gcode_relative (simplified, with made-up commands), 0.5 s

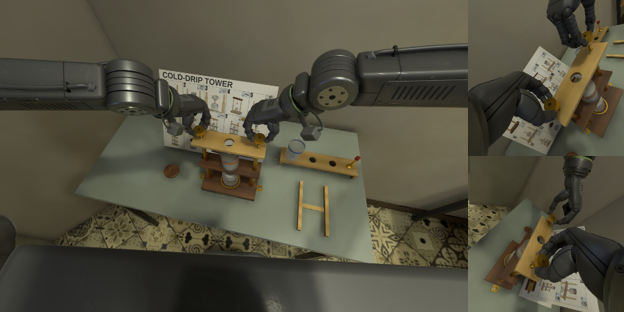R 404 -42 309, 0 0 -100, 30 95 0, 21, tips 12 20 104, 20 53 105, 5 54 106, -8 36 47, -18 35 43. L 430 110 303, 0 -1 -100, -81 58 0, 20, tips 12 -22 104, 20 -55 106, 5 -54 105, -8 -35 47, -18 -35 42. Base. Head 3 59. Camera 122 5 681, 52 3 -85, 5 -100 0

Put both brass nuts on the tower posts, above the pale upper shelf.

T1 G91 G1 X0.0 Y-0.5 Z-1.7 A-0.1 B0.0 C0.2 S5.8
T1 M100 (thumb) 1.5 0.2 0.7
T2 G91 G1 X0.0 Y-0.3 Z0.1 A0.0 B0.0 C0.0 S5.9
T2 M100 (thumb) -0.5 0.7 1.4
T2 M100 (ring) -0.9 -1.3 -0.2
